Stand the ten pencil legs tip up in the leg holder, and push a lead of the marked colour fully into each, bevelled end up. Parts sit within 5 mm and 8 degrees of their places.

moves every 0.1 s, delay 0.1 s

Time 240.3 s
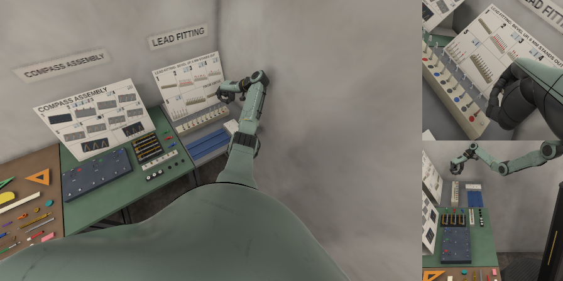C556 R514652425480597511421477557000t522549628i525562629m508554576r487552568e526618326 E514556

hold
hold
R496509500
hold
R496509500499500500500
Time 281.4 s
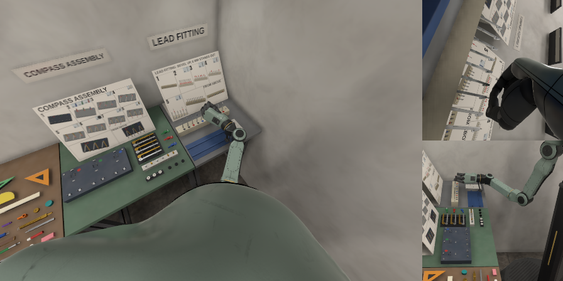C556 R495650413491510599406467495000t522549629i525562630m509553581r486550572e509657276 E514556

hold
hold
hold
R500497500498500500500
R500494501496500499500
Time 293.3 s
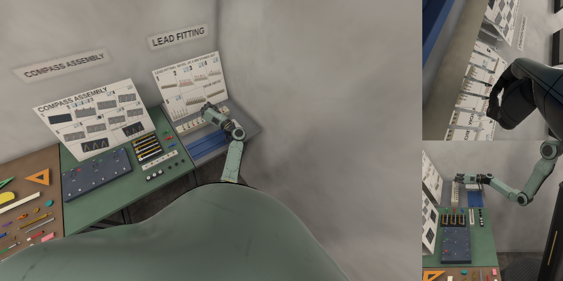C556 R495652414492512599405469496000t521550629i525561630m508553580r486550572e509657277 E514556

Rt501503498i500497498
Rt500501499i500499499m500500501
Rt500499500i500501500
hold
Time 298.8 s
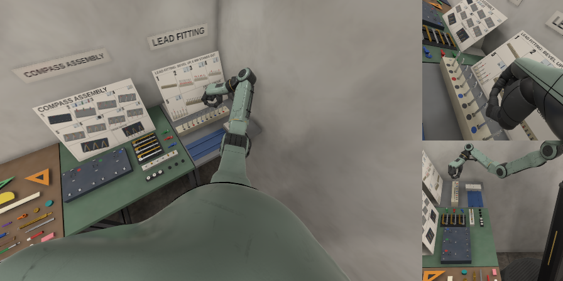C556 R495651414478597503407478530000t522550629i526562630m508554578r486551570e519620326 E514556

R501502500t503517490
R501503500t503517489
R501505500t504519488i504483489
R500507500
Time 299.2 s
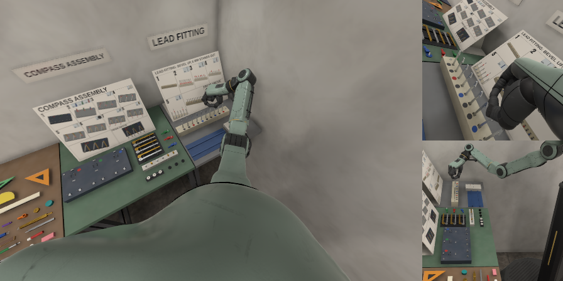C556 R495652414477597504407477530000t522550629i525562630m508554578r486551570e519620326 E514556

R499508499t504520487i504482488r500500499
R498509499m500500499
R498509499t505523485i505479486
R498509499m500500498r500501499
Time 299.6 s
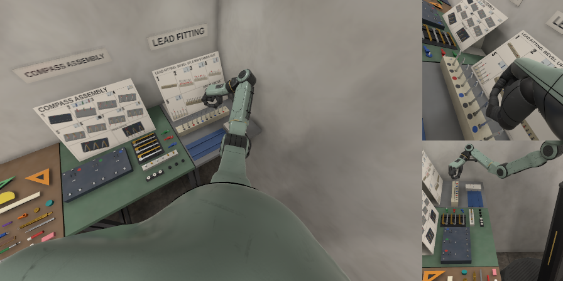C556 R495652414477597504407477530000t522550628i525562630m508554578r486551569e519620326 E514556

R497509499r500501499
R497509500
Rr500500499
hold
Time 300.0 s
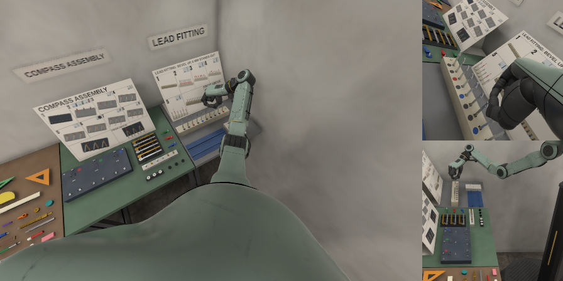C556 R494652414477597504407477530000t522550628i525562630m508554576r486552568e518621326 E514556

hold
hold
R498509500
hold
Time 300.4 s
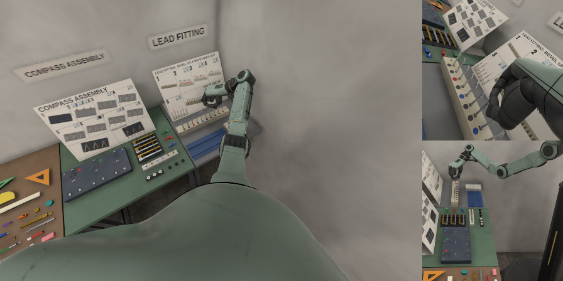C556 R494652414477597504407477530000t522550628i525562630m508554576r486552567e518621326 E514556

hold
R498509501
hold
R497509501
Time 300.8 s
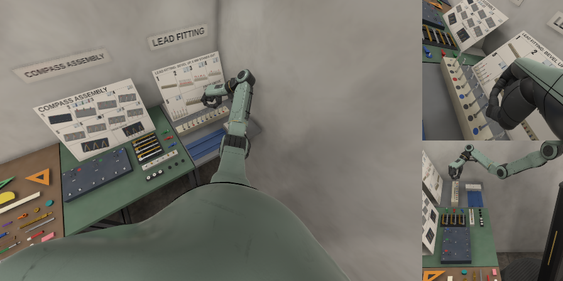C556 R494652414477597504407477530000t522550628i525562630m508554576r486552567e518621326 E514556

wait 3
R498510500
R498511500
R499512500
R500513500
R500514501499500500500t504522486i504480487
R500515501i504480486
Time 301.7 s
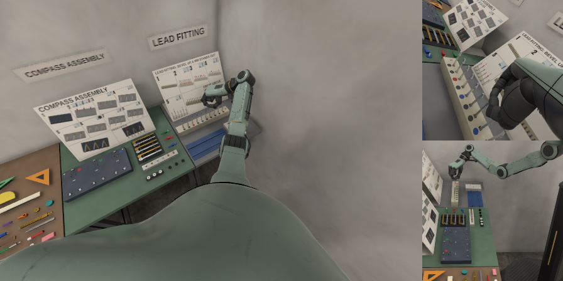C556 R494652414477597504408477530000t522550628i525562630m508554576r486552567e518621326 E514556

Rt504523485
R500515500
Ri504479487
Rt504522486
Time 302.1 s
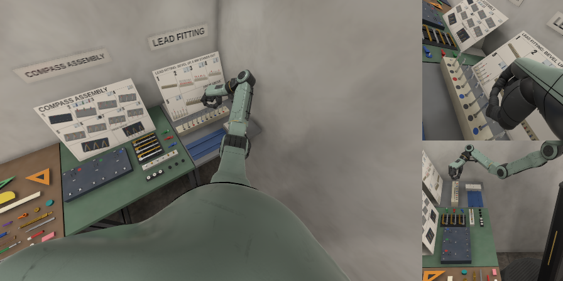C556 R494652414477597504408477530000t522550628i526562629m508554576r486552567e519621326 E514556

hold
hold
R499512501
R499509501
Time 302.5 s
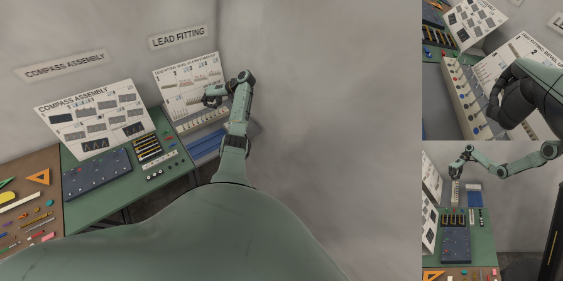C556 R494652414477597504408477530000t522550628i526562629m508554576r486552567e519621326 E514556

R500509501
R500510502
R500510502
hold
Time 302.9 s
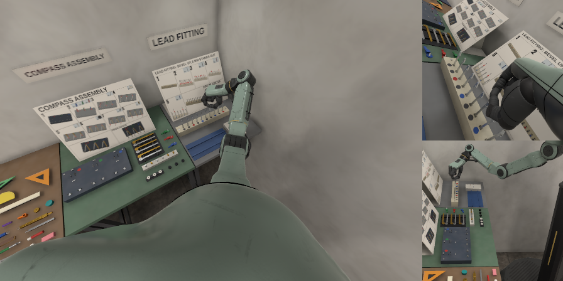C556 R494652414477597504408477530000t522550628i526562629m508554576r486552567e519621326 E514556

R500510502
R500509501
hold
hold
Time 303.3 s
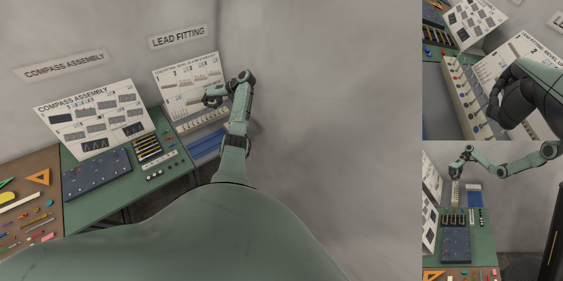C556 R495653414477597504408477530000t522550628i526562629m508554576r486552567e519621326 E514556

hold
R498507501
R498505500
R497504500
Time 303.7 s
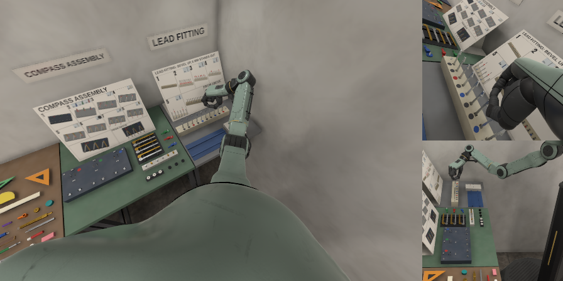C556 R494653414477597504408477530000t522550628i526562629m508554576r486552567e519621325 E514556

R497503500
R497503500i504479486
R497504500
R497505500
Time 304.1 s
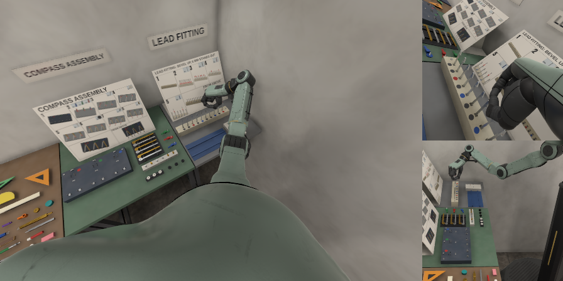C556 R494653413477597504408477530000t522550628i526562630m508554576r486552567e518621325 E514556

R498507500
R498509500
R498511501
R499512501
R499514500
